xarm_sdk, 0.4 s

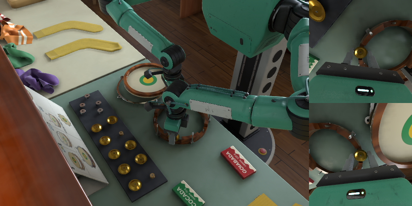R 424 6 37, 0 1 -100, -28 -96 -1, 42. L 532 160 37, 0 -2 -100, -80 -60 1, 42. Base. Camera 968 675 877, -40 -58 -71, -82 58 -1
right.set_servo_cartesian([423.7, 5.9, 36.8, -179.4, 0.3, -16.5])
right.set_gripper_position(327)
left.set_servo_cartesian([531.6, 160.5, 36.7, 179.5, -0.7, -53.1])
left.set_gripper_position(328)
base.move(0.0, 0.0, 0.0)

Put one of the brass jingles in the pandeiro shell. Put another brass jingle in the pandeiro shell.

right.set_servo_cartesian([423.6, 5.9, 26.3, -179.4, 0.3, -16.6])
right.set_gripper_position(266)
left.set_servo_cartesian([531.3, 160.6, 26.3, 179.5, -0.7, -53.2])
left.set_gripper_position(267)
base.move(0.1, -0.1, 0.0)
